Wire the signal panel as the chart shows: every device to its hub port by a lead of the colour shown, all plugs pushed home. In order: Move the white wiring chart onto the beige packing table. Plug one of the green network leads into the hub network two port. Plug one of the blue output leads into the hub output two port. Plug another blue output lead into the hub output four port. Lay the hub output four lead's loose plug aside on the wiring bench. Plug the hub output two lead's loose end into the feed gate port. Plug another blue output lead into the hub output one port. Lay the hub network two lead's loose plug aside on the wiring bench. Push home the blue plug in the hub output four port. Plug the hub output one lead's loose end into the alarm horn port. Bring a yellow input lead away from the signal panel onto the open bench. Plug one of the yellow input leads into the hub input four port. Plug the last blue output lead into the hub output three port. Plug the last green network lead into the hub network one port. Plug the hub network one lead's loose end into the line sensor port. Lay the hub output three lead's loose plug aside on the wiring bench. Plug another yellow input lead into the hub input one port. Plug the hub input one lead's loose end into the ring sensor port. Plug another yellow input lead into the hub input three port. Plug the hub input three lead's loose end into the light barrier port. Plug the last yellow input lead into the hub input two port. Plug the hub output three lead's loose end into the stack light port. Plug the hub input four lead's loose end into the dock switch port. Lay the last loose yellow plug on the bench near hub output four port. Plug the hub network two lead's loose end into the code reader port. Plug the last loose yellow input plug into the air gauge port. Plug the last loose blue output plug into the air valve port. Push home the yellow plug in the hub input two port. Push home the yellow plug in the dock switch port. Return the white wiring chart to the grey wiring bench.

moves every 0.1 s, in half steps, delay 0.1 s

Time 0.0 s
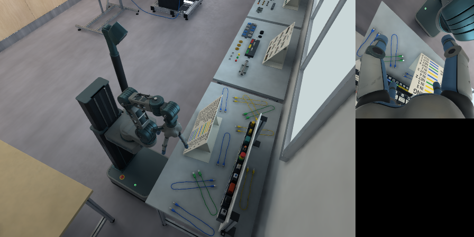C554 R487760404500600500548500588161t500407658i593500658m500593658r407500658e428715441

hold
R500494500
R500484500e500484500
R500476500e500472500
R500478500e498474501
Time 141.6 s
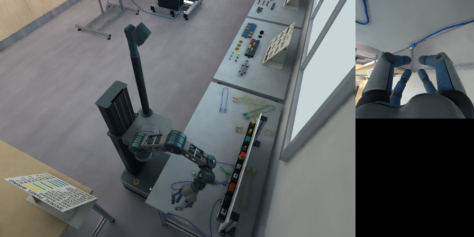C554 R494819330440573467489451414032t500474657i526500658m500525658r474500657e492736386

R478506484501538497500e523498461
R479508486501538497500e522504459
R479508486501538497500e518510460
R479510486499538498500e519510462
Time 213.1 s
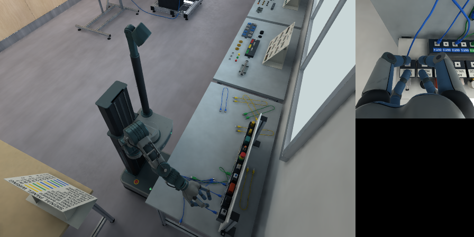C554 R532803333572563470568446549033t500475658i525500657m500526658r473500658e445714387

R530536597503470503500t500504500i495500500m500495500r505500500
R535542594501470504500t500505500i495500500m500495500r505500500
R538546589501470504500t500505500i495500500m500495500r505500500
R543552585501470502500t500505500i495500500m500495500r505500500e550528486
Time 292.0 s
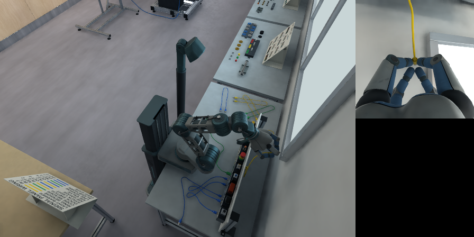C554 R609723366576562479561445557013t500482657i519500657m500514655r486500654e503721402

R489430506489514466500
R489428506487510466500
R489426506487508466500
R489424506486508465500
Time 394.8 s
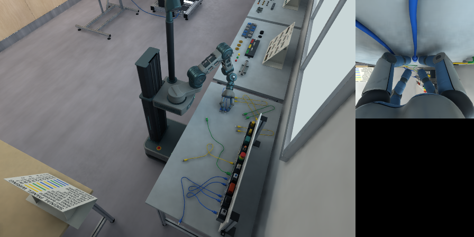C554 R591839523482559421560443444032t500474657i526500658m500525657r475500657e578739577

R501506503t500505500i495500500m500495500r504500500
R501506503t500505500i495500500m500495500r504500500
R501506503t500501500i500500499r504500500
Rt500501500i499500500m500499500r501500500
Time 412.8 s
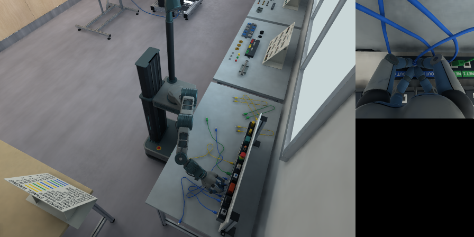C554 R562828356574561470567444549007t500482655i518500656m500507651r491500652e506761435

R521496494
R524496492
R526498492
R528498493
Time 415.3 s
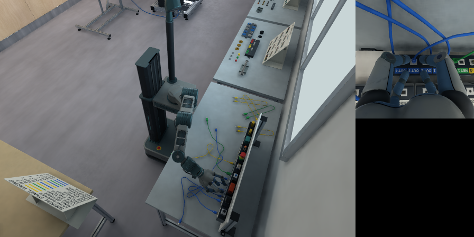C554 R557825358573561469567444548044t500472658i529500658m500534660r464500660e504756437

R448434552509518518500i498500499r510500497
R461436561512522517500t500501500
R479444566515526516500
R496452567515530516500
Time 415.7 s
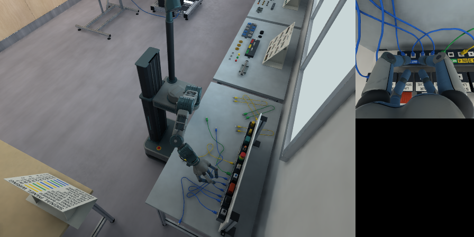C554 R546812368561570464579449535035t500473657i526500657m500527658r473500658e507737452

R506456570515532514500
R516458577515532514500
R521462581517532515500
R528464589517534515500
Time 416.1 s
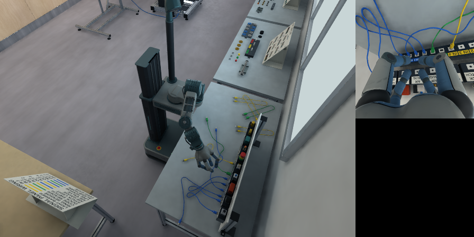C554 R546803383545579459589455511034t500474657i526500657m500527658r474500657e518723473

R531466593515534514500
R533470596515534514500
R535472597515534514500
R535476597513534511500
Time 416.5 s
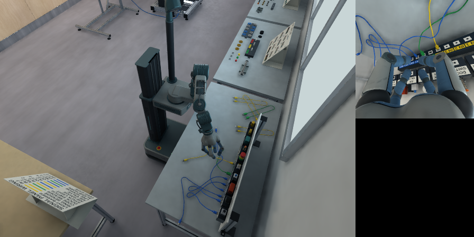C554 R552796403528587459592463484034t500474657i526500657m500527658r474500657e530713495

R534480599510536507500
R532484600507538503500
R532486600504538502500
R531490602504538502500
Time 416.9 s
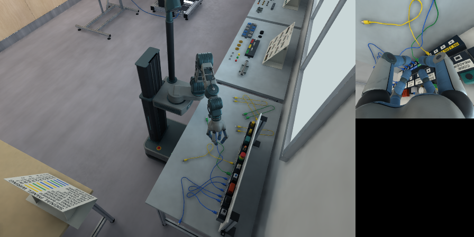C554 R558792423513591460586469458034t500474657i526500657m500527658r474500657e535709516

R529494601504538502500
R529498601504540502500
R529502601504540502500
R527504600504538502500
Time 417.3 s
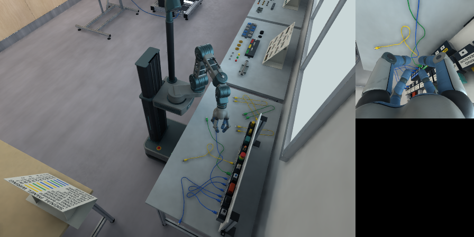C554 R564790445502592460571471436034t500474657i526500657m500527658r474500657e536708533

R527508600504538502500e507504546
R527512600504540502500
R527512600504540502500
R527516595501538503500
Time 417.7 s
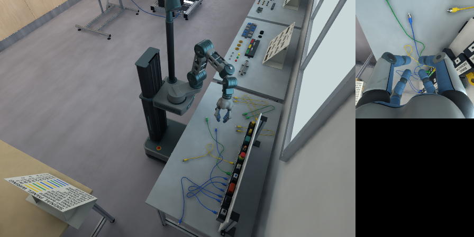C554 R570792466490592463549472418034t500474657i526500657m500527658r474500657e536709543

R527520595498536504500
R527522600496536505500
R527524600497538507500
R528526598497538507500
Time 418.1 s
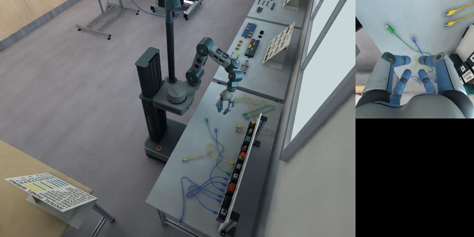C554 R575795487479592466526472408034t500474657i526500657m500527658r474500657e540710549

R529528596495536506500
R527530595495536506500
R526532593495536506500
R527534591495536506500
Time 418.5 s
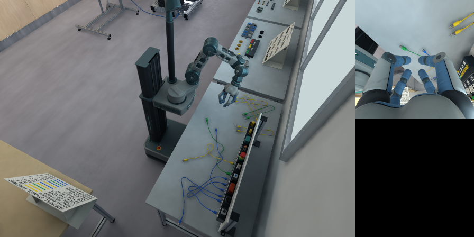C554 R581801508465589470501468405034t500474657i526500657m500527658r474500657e550714555

R526534593497536507500
R525532586497534507500
R522528573497530505500e542540527
R512516544499518502500
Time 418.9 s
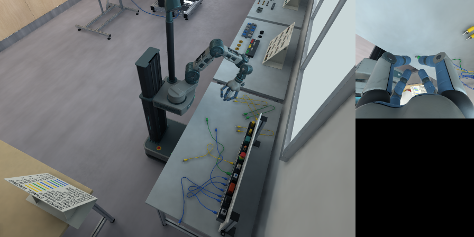C554 R586808528454585477478463410034t500474657i526500657m500527658r474500657e561721561

R504504515
hold
hold
R501500498500500500500
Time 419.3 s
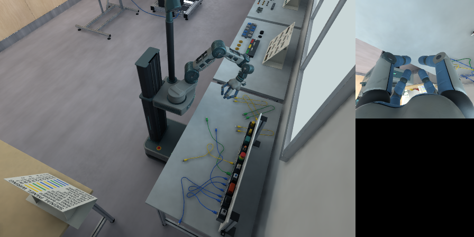C554 R588810534451585480471463412034t500474657i526500657m500527658r474500657e564724563

hold
B503500500
B514500500
B528500500
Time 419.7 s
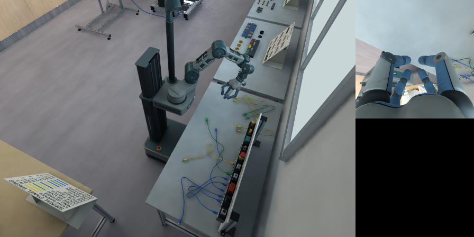C554 R588810534451585480471463412034t500474657i526500657m500527658r474500657e565724563

B540500500
B550500500
R500500500 B556500500
B558500500
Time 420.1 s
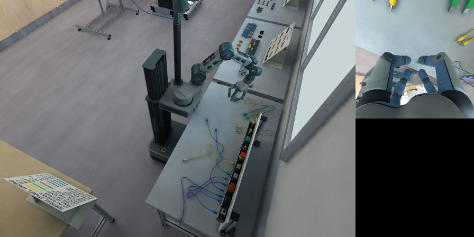C554 R603810527451585480471463412034t500474657i526500657m500527658r474500657e580724556

B556500500
B550500500
B540500500
B527500500
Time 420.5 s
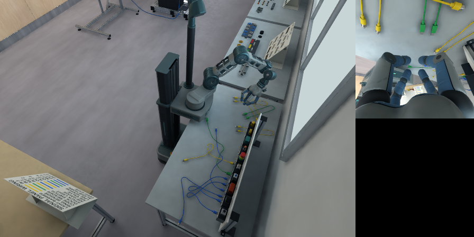C554 R625810517451585480471463412034t500474657i526500657m500527658r474500657e602724546

B512500500
hold
hold
hold
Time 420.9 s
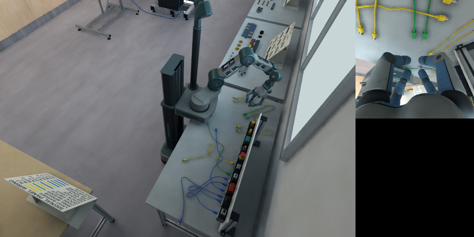C554 R632810514451585480471463412034t500474657i526500657m500527658r474500657e608724543

hold
hold
R502524501498500504500
R505548503496502509500
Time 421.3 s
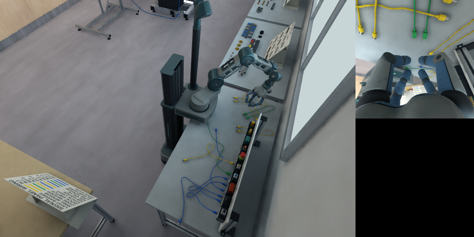C554 R632810514451585480471463412034t500474657i526500657m500527658r474500657e608724543

R507566503494502517500
R508568502493502519500
R506562501495500515500
R504548502497500507500
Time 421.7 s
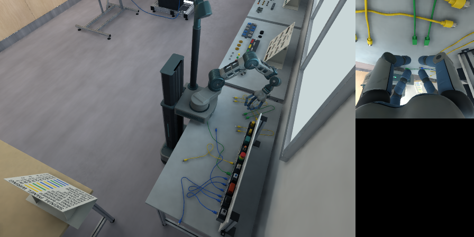C554 R633823515442578477474456414034t500474657i526500657m500527658r474500657e619734544

R502526501499500502500
hold
hold
hold
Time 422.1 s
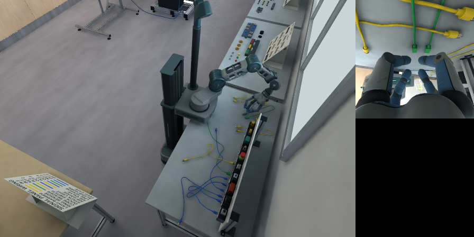C554 R633829515439575476476454415034t500474657i526500657m500527658r474500657e623740544

hold
R500500500
R498508499497500505500
R494522499494500513500
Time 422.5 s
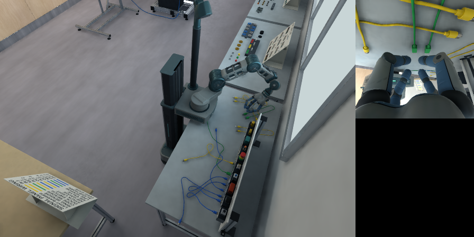C554 R633829515439576476476454415034t500474657i526500657m500527658r474500657e623740544

R494534499493500519500
R495536497492502521500
R495532497495502515500
R496528498
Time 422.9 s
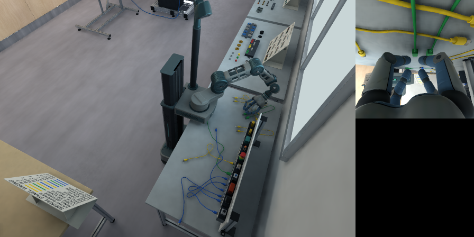C554 R632835515430566473482447417034t500474657i526500657m500527658r474500657e631748543

R497518501
R500510500
R501506498t500505500i496500500m500494499r504500500
R502504501
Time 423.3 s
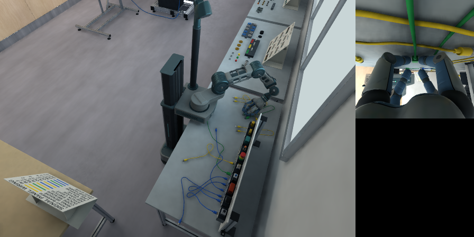C554 R631839514428564473483446418034t500474657i526500657m500527658r474500657e633753543

R504504502t500505500m500495500r504500500
R504504502t500500501i501500500m500496500r504500500
R502504501t500499500m500496500r504500500
Rr504500500
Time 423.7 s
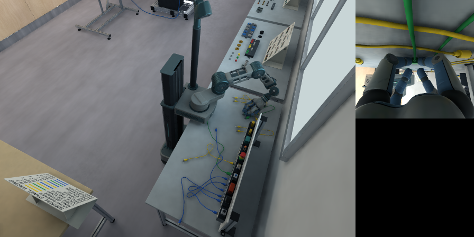C554 R632840515428564473483446418023t500479658i522500657m500521657r478500657e634754543

Rt500502499i498500500m500498499r502500499
Rt500506498i494500498m500494497r505500497
Rt500509497i489500496m500490495r509500495
hold
